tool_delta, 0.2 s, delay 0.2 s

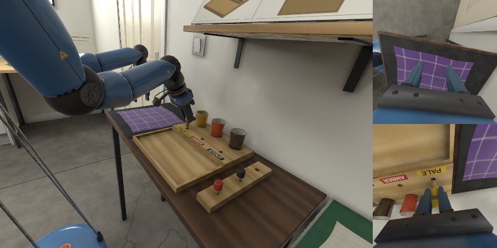R 31 283 664, 37 89 26, -58 0 81, 20. L -214 293 896, 0 100 0, 81 0 58, 56. Base. Camera 359, 3 43 90, 100 -8 0

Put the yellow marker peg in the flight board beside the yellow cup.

R507500518500500500490 L500500500 B500500500
